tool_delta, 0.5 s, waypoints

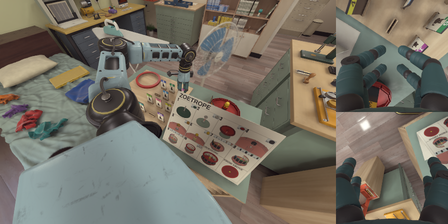R 424 268 -68, 0 100 0, -52 0 85, 112, tips 19 -66 131, 19 66 131, -19 66 131, -19 -66 131. L 85 479 520, 0 100 0, -3 0 100, 18, tips 18 17 131, 19 -17 131, -19 -17 131, -19 17 131. Base. Head 59 54. Camera 624, 0 81 59, 100 0 0

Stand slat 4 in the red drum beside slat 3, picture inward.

R500500500500500500500 L586429526499499568500t500501501i500499500m500500500r500501501 B500500500 E499500
